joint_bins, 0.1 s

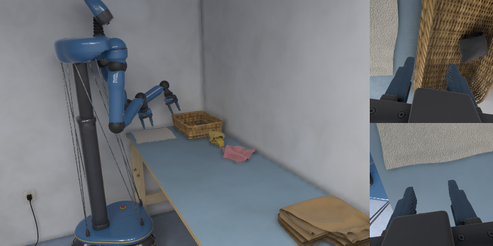R joints -42 -17 134 0 -101 -43, 296 -22 141, 21 18 -96, 98 -10 20, 51. L joints -12 15 105 -3 -100 97, 573 120 179, 34 -3 -94, 94 -7 35, 52. Torso joints 757. Base. Camera -343 -2194 788, 38 88 -28, 91 -41 -5

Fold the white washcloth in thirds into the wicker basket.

127 131 124 128 127 129 139 132 122 135 129 121 123 142 128 128 128 128
